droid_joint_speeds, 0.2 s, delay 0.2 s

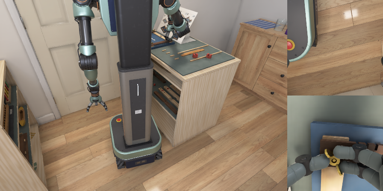R joints 17 35 81 34 -100 -118, 489 -468 843, 0 0 -100, -38 92 0, 8, tips 0 -15 129, 12 6 129, -12 13 131. L joints -32 4 66 0 -35 -89, 80 286 489, 0 6 -100, 3 100 6, 126, tips 0 75 145, 12 -74 147, -12 -74 147. Torso joints 737. Base. Camera -1035 195 1480, 75 -20 -62, -26 -97 0

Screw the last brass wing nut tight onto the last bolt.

[0.03, -0.01, -0.04, 0.00, 0.00, 1.91, 1.00, 0.000, -0.001, 0.006, 0.000, 0.000, 0.000, 0.000, 0.000, 0.000, 0.00, 0.00, 0.00, 0.00, 0.00, 0.00, 0.00, 0.000, 0.000, 0.000, 0.000, 0.000, 0.000, 0.000, 0.000, 0.000, 0.000, 0.000, 0.000, 0.00]
